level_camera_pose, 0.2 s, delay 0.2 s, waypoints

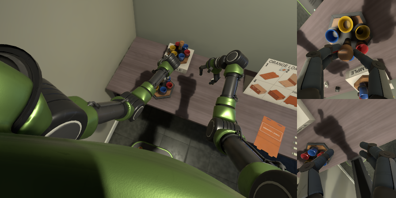R 360 754 466, 2 100 -1, 70 -2 -71, 63, tips 0 -40 145, 12 40 147, -12 39 147. L 96 849 527, 2 100 -7, -46 7 88, 27, tips 0 23 146, 12 -21 146, -12 -22 146. Base. Camera 1816, 0 92 39, 100 0 0
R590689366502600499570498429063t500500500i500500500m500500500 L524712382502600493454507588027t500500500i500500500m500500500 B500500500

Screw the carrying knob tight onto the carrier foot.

Ri500501499 L524712382498600495536505593013t500490496i500506499m500506498
